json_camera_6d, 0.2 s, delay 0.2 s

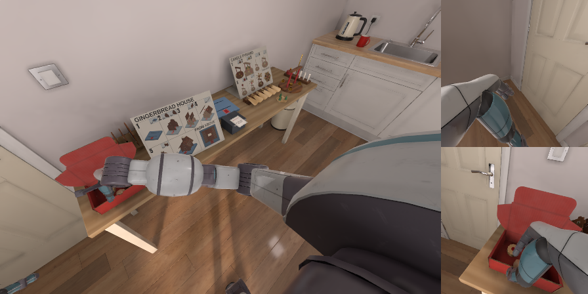R -458 189 660, -26 79 56, -65 -57 50, 17, tips 22 32 153, 23 84 155, 9 54 93. L -614 411 450, -21 18 96, 88 -39 27, 119, tips 21 14 152, 30 -130 154, 6 -130 154. Base. Camera 1507, 0 -66 -76
{"right": {"position": [-0.458, 0.189, 0.660], "rotation": [-0.711, 0.237, -0.662, -0.654, -0.570, 0.498], "gripper": 0.017, "thumb": [0.022, 0.032, 0.153], "index": [0.023, 0.084, 0.155], "middle": [0.009, 0.054, 0.093]}, "left": {"position": [-0.614, 0.411, 0.450], "rotation": [-0.422, -0.904, 0.072, 0.881, -0.390, 0.268], "gripper": 0.119, "thumb": [0.021, 0.014, 0.152], "index": [0.030, -0.130, 0.154], "middle": [0.006, -0.130, 0.154]}, "base": [0.000, 0.000, 0.000]}

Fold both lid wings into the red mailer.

{"right": {"position": [-0.458, 0.198, 0.671], "rotation": [-0.712, 0.235, -0.661, -0.651, -0.572, 0.499], "gripper": 0.011, "thumb": [0.021, 0.036, 0.153], "index": [0.023, 0.079, 0.155], "middle": [0.009, 0.054, 0.093]}, "left": {"position": [-0.615, 0.412, 0.450], "rotation": [-0.422, -0.904, 0.072, 0.881, -0.390, 0.267], "gripper": 0.119, "thumb": [0.021, 0.013, 0.152], "index": [0.030, -0.130, 0.154], "middle": [0.006, -0.130, 0.154]}, "base": [0.000, 0.000, 0.000]}
